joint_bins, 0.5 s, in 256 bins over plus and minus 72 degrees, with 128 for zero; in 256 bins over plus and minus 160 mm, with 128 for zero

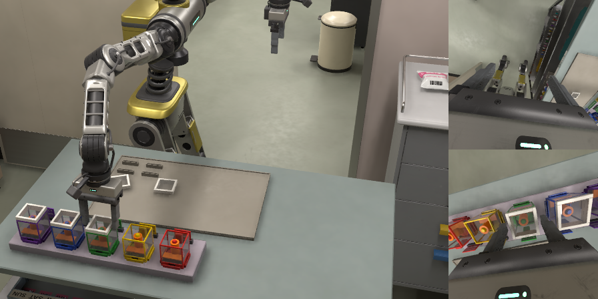R joints 30 109 -82 46 -42 65 20, 89 -797 113, 0 -11 -99, -100 1 0, 69. L joints 121 3 -95 78 -59 94 -106, 400 -53 307, 0 0 -100, 0 -100 0, 110. Torso joints 458. Base. Camera 676 -1867 1123, -20 80 -56, 97 24 0

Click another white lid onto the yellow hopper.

126 132 132 131 127 131 129 160 128 128 128 128 128 128 128 255 128 128 128 128
